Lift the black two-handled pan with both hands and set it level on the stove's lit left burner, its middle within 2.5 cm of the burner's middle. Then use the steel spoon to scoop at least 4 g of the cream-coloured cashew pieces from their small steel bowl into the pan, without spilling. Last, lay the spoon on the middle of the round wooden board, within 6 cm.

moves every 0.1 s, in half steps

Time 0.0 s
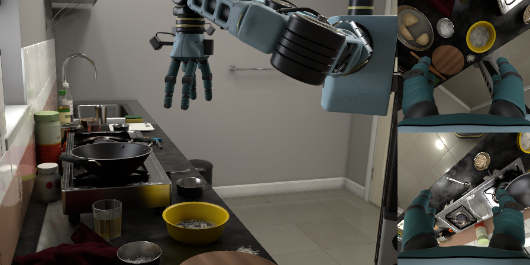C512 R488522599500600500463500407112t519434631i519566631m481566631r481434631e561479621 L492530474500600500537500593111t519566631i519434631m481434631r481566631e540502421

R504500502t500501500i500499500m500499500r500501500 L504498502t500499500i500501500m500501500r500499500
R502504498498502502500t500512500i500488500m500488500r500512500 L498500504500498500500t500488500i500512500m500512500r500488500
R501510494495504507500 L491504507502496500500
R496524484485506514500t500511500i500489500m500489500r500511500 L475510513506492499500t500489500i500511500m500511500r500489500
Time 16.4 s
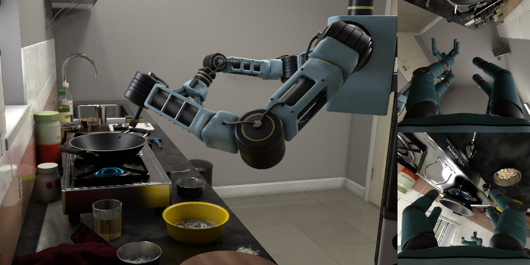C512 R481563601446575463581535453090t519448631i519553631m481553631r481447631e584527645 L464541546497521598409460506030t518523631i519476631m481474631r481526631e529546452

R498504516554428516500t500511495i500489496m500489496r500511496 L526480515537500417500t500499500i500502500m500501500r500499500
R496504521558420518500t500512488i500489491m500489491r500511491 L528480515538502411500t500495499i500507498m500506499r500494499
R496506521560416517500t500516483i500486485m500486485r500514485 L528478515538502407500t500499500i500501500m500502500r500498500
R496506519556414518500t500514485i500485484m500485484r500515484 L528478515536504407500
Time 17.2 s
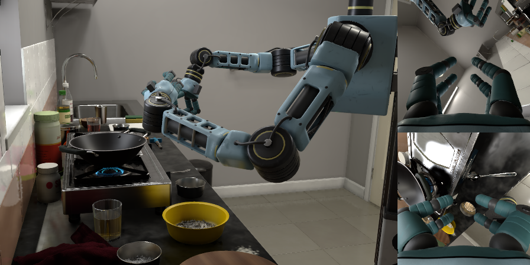C512 R479566608463588471563547562032t518477609i519525611m481525611r481474611e574521641 L472533552498479598420559511024t518521631i519480631m481479631r481521631e536554455

R494510515545406511500t500503499i500498498m500498498r500503498 L530478515528510406500e528522503
R493510513544404511500i500499499m500499499r500501499 L530478515528512406500
R493512511541404510500t500503499i500498498m500498498r500502498 L530478515526514407500
R493514509537404508500t500500501i500499500m500499500r500501500 L528478515526514405500
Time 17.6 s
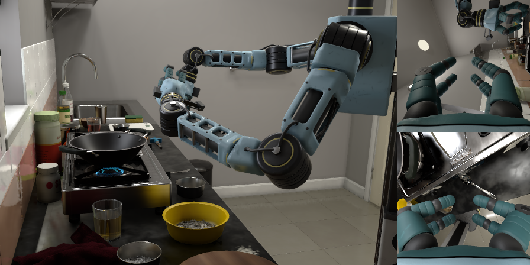C512 R478568610474594477509526596025t519480608i519521608m481522608r481479608e569518636 L477528554488466593471591530025t518521631i519479631m481479631r481521631e541557454

R493516509535402506500t500501500i500496499m500496499r500504499 L528478515526514405500
R493516507531400505500t500500501i500501501m500501501r500499501 L530478515526516405500
R493518507528402503500t500503499i500497499m500497499r500503499 L530478515524516405500
R494516505526408501500t500500501i500500501m500500501r500500501 L528478513522516411500
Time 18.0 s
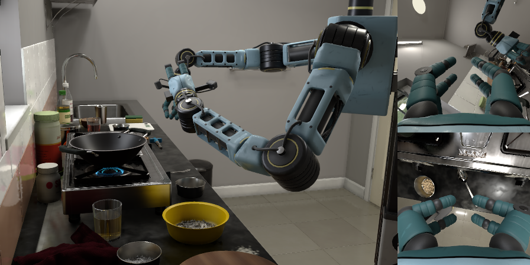C512 R476572612484597482453509588022t519482609i519520608m481520608r481480608e563516630 L481525557475463589526586543025t518521631i519479631m481479631r481521631e544557450

R496514502524420501500t500499500 L525482511519514421500
R498510502518438502500 L519486508515510440500
R500506502512458501500 L515490506510506459500
R502502502506478501500 L511494505506504479500
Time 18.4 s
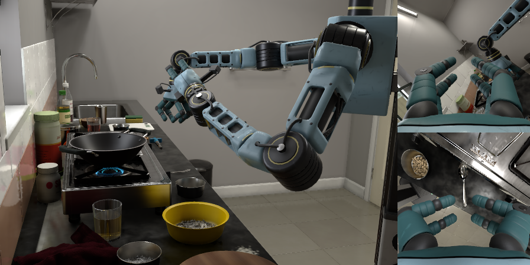C512 R475573612489599487425501567024t519480609i519520609m481520609r481480609e559515624 L484522558467465588556568548025t518521631i519479631m481479631r481521631e544555447

L506496501503502492500
hold
hold
R504500500500500500500
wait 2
R504502500 L502502502
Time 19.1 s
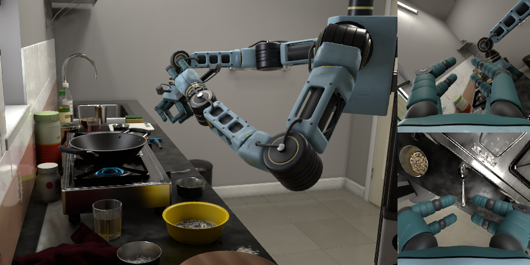C512 R475574612489599487424500565024t519480609i519520609m481520609r481480609e558515623 L484522558467465588557566548025t518521631i519479631m481479631r481521631e544555447

R504512500e495510492 L502512502e498514504
R504526500e495526492 L504528502e498530502
R502542500e495544492 L504544500e498546502
R502556500e497556492 L502558500e500556502
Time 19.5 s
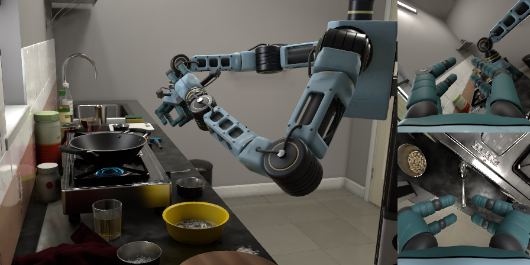C512 R476577612489599487424500565024t519480609i519520609m481520609r481480609e558518623 L484525559467465588557566548025t518521631i519479631m481479631r481521631e544559448

R502564500e497560492 L502562500e502558504
R504560500e497556494 L502560500e502556504
R504554500e497552494 L504554500e500552502
R504548500e498550496 L504550500e498550502
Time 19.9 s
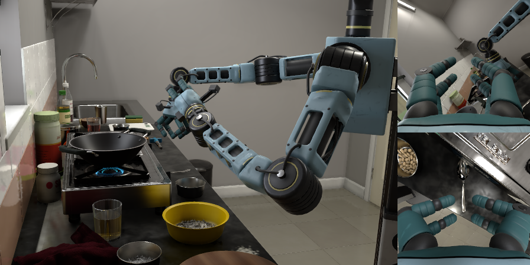C512 R475588612489599487424500565024t519480609i519520609m481520609r481480609e558528622 L484537559467465588557566548025t518521631i519479631m481479631r481521631e545569448

R504548500e497550494 L502550500e496550502
R504548500e498550496 L502548500e496550502
R504548500e497550494 L502548500e496550502
R504548500e497550494 L502548500e496550502
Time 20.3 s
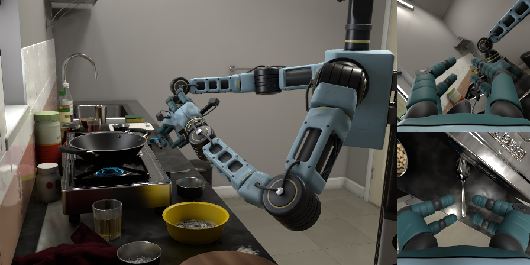C512 R475597612489599487424500565024t519480609i519520609m481520609r481480609e558537623 L484546558467465588557566548025t518521631i519479631m481479631r481521631e545578448

R504548500e497550494 L502548500e496550502
R504546500e498548496 L502546500e496550500
R502536500e498546498 L504536500e490546499
R502520502 L504522500e490530499
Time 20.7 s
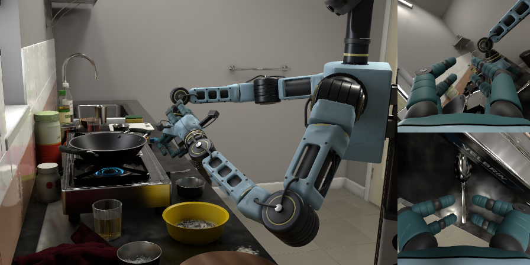C512 R475604612489599487424500565024t519480609i519520609m481520609r481480609e558545623 L484553558467465588557566548025t518521631i519479631m481479631r481521631e545586448

Le492514499
hold
hold
hold
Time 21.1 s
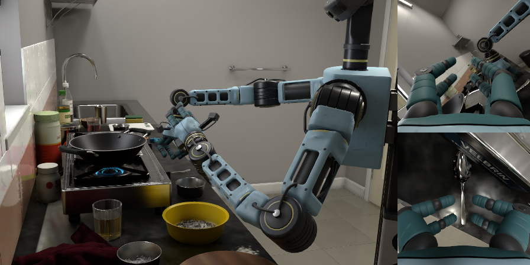C512 R475606613489599487424500565024t519480609i519520609m481520609r481480609e558547623 L484555558467465588557566548025t518521631i519479631m481479631r481521631e544588447

hold
R504506500
R506514499
R508528497
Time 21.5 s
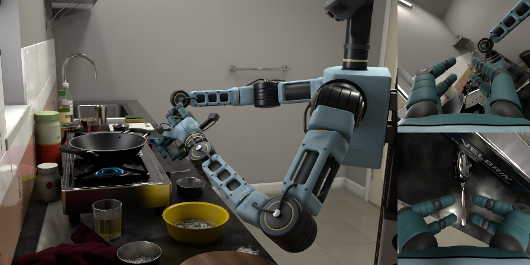C512 R476607612489599487424500565024t519480609i519520609m481520609r481480609e558547623 L484555558467465588557566548025t518521631i519479631m481479631r481521631e544588447

R508538497502498500500
R508544497
R508546499
R508538499
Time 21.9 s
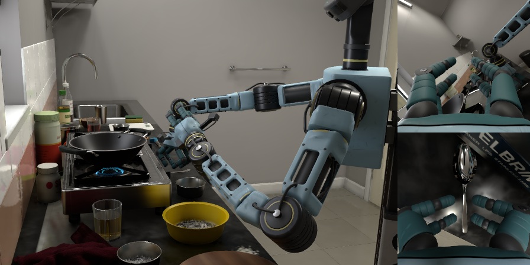C512 R476615612490599488424500564024t519480609i519520609m481520609r481480609e558550622 L484555558467465588557566548025t518521631i519479631m481479631r481521631e544588447

R506528499
L502498502
R504506500
hold
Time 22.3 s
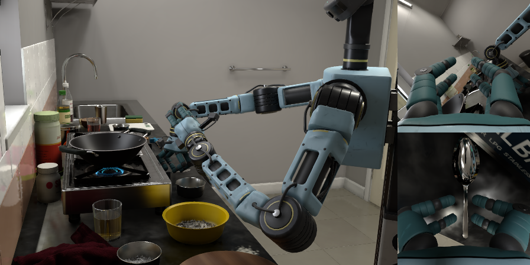C512 R477618612490599488423500564024t519480609i519520609m481520609r481480609e558552621 L484555559467465588557566548025t518521631i519479631m481479631r481521631e544588447

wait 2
R504502500498498500500
R504504502
R504508502
R504510502
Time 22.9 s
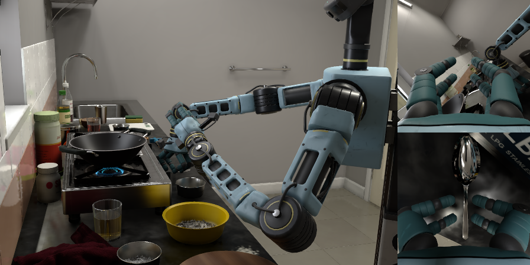C512 R477619612490599487423500564024t519480609i519520609m481520609r481480609e558552621 L484555559467465588557566548025t518521631i519479631m481479631r481521631e544588447

R504508500
R504508498
R502506498
R502506500
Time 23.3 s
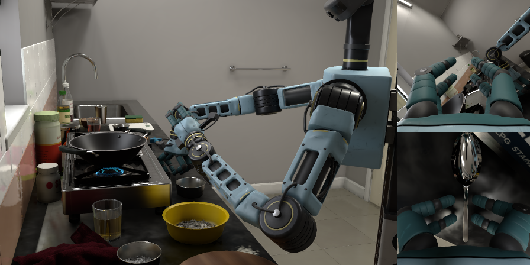C512 R477620612490599487423500564024t519480609i519520609m481520609r481480609e558553620 L484555559467465588557566548025t518521631i519479631m481479631r481521631e544588447

R504506500
R504506500
R504506500
R504508500
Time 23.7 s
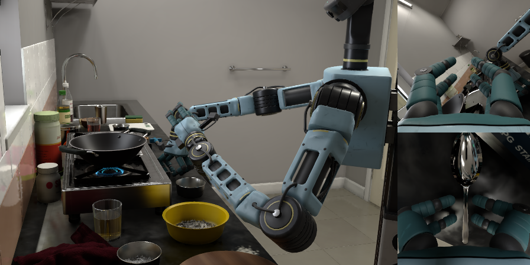C512 R477621612490599487423500564024t519480609i519520609m481520609r481480609e558553620 L484555559467465588557566548025t518521631i519479631m481479631r481521631e544588447

R504498500
hold
Rm500499501
hold
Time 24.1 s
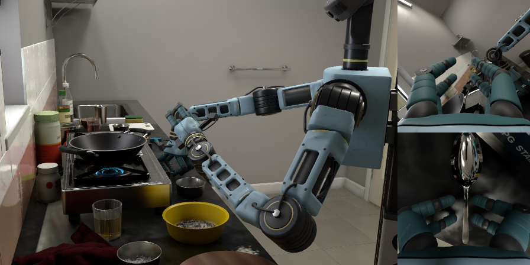C512 R477621612490599487423500564024t519480609i519520609m481520609r481481609e558553620 L484555559467465588557566548025t518521631i519479631m481479631r481521631e544588448

hold
hold
Rt500505500i500495500m500495500r500505500
hold
Rt500505500i500495500m500495500r500505500
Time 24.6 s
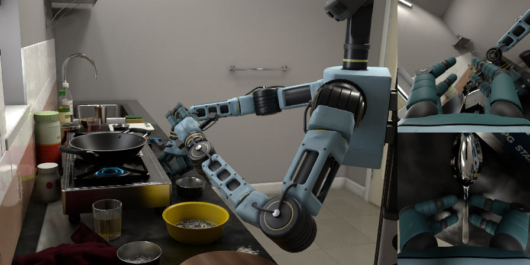C512 R477621612490599487423500564016t519484609i519516609m481516609r481484609e558553620 L484555559467465588557566548025t518521631i519479631m481479631r481521631e544588447

Rt500505500i500495500m500495500r500505500
Rt500505500i500495500m500495500r500505500
Rt500505500i500495500m500495500r500505500
Rt500505500i500495500m500495500r500505500
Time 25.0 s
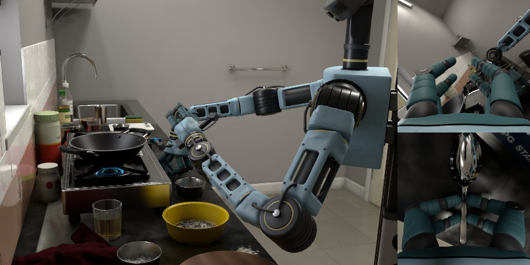C512 R477621612490599487423500564005t519490609i519511609m481511609r481489609e558553620 L484555559467465588557566548025t518521631i519479631m481479631r481521631e544588447

Rt500505500i500495500m500501500r500499500
Rt500501500i500499500m500499500r500501500
Rt500502498i500495496m500494496r500506496
Rt500505495i500490492m500489492r500511492
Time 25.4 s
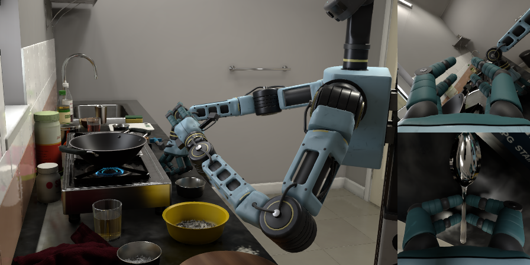C512 R477621612490599487423500564002t519491609i519510609m481510609r481489609e558553620 L484555559467465588557566548025t518521631i519479631m481479631r481521631e544588447

Rt500508492i500486488m500485488r500515488
Rt500508493i500488489
Rt500507494i500489490m500487490r500513490
Rt500506496i500489491
